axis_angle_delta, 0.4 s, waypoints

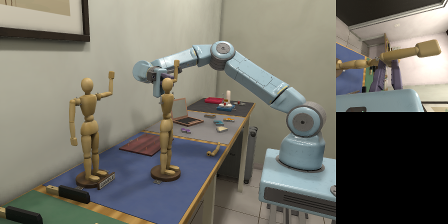R 508 226 1130, -84 55 -4, -4 2 100, 14. Base. Camera 159 1008 1223, 40 -88 -24, -91 -42 2

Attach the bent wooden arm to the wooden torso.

position: -2.3 1.5 -0.5; rotation: 0.22 -0.91 -0.36 0.5; gripper: 0.0
base: 0.0 0.1 0.0
